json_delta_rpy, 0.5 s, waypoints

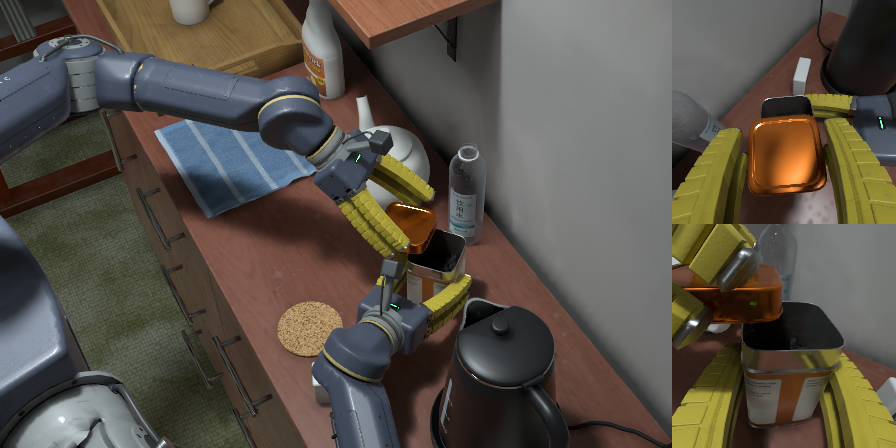R 628 -10 59, 92 30 -26, 31 -95 0, 73. L 617 32 146, 32 -68 -66, -89 -46 4, 79. Camera -14 -690 1279, 37 53 -76, 77 -63 -7

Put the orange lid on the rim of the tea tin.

{"right": {"position": {"x": -0.1, "y": -0.1, "z": 0.1}, "rotation": {"roll": 0.1, "pitch": 0.0, "yaw": 0.0}, "grip": 0.59}, "left": {"position": {"x": 8.2, "y": -17.3, "z": -4.1}, "rotation": {"roll": -0.1, "pitch": -0.1, "yaw": 0.5}, "grip": 0.66}}
